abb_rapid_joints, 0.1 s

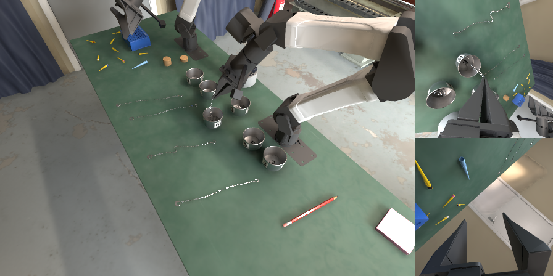R joints -47 -23 143 35 27 -22, 298 -345 111, 79 46 -41, -16 80 58, 75. L joints 71 -38 141 47 104 -76, 209 123 115, 39 -38 -84, 48 -70 54, 2. Camera 504 553 593, -32 -52 -79, -85 53 0
T_ROB_R: MoveAbsJ [-47.1,-23.1,142.7,34.7,27.4,-22.3], vmax, fine, tool0;
T_ROB_R: g_MoveTo 75.0;
T_ROB_L: MoveAbsJ [71.1,-37.7,140.6,47.1,104.4,-76.4], vmax, fine, tool0;
T_ROB_L: g_MoveTo 2.4;

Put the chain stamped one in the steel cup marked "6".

T_ROB_L: MoveAbsJ [70.8,-37.5,146.5,40.8,104.1,-76.5], vmax, fine, tool0;
T_ROB_L: g_MoveTo 2.2;
